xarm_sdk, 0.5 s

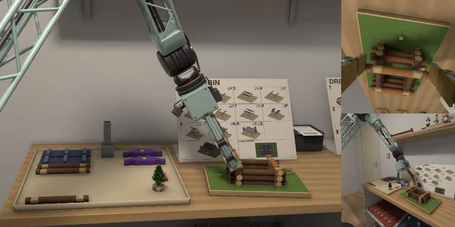R 526 -680 906, -8 -50 -86, 99 -15 0, 129. Base. Camera -664 -278 1355, 95 -17 -25, -17 -98 3
arm.set_servo_cartesian([525.8, -680.0, 905.7, -179.8, 30.6, 81.3])
arm.set_gripper_position(623)
base.move(0.0, 0.0, 0.0)

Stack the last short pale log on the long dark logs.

arm.set_servo_cartesian([525.3, -681.0, 901.4, -180.3, 30.5, 81.0])
arm.set_gripper_position(590)
base.move(0.0, -0.1, 0.0)
